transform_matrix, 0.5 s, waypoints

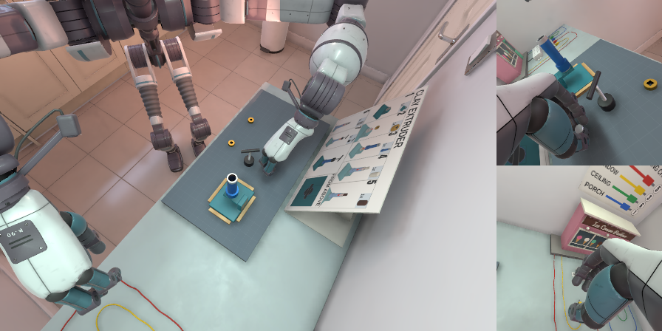R 841 -184 260, 0 0 -100, 99 12 0, 32, tips 21 32 153, 34 84 155, 9 85 155. L 674 239 49, 0 0 -100, -48 88 0, 14, tips 22 -40 153, 34 -73 155, 9 -75 155. Camera 958 1 689, -42 22 -88, 36 93 6
right matrix: -0.123 0.992 0.002 0.841 0.992 0.123 0.003 -0.184 0.002 0.003 -1.000 0.260; gripper: 0.032; thumb: 0.021 0.032 0.153; index: 0.034 0.084 0.155; middle: 0.009 0.085 0.155
left matrix: -0.877 -0.480 0.004 0.674 -0.480 0.877 0.001 0.239 -0.004 -0.001 -1.000 0.049; gripper: 0.014; thumb: 0.022 -0.040 0.153; index: 0.034 -0.073 0.155; middle: 0.009 -0.075 0.155

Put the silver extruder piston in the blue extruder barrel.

right middle: 0.009 0.084 0.155
left gripper: 0.000; thumb: 0.022 -0.047 0.152; index: 0.033 -0.067 0.154; middle: 0.009 -0.070 0.153
